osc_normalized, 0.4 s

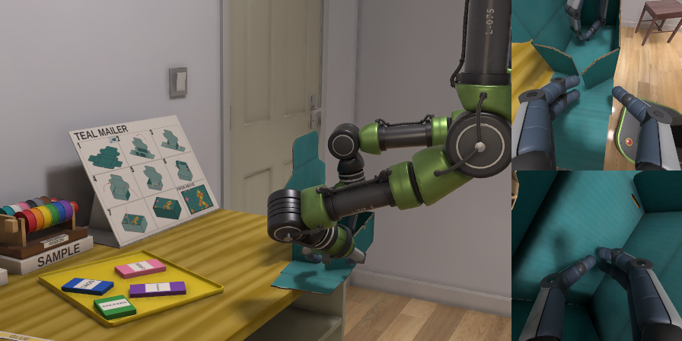R 475 -37 23, 22 41 -89, 49 74 46, 3, tips 0 -10 145, 12 10 146, -12 9 146. L 372 118 45, 36 -76 -55, -93 -34 -13, 46, tips 0 31 144, 12 -32 146, -12 -32 146. Base. Camera -248 1217 478, 59 -78 -20, -80 -60 1

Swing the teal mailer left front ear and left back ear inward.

[0.000, 0.000, 0.000, 0.000, 0.000, 0.000, 0.50, 0.000, 0.000, 0.000, 0.000, 0.000, 0.000, 0.000, 0.000, 0.000, 0.023, -0.231, -0.009, 0.128, 0.069, -0.051, 0.54, 0.000, -0.070, -0.010, 0.000, 0.056, -0.004, 0.000, 0.054, -0.007, 0.000, 0.000, 0.000]
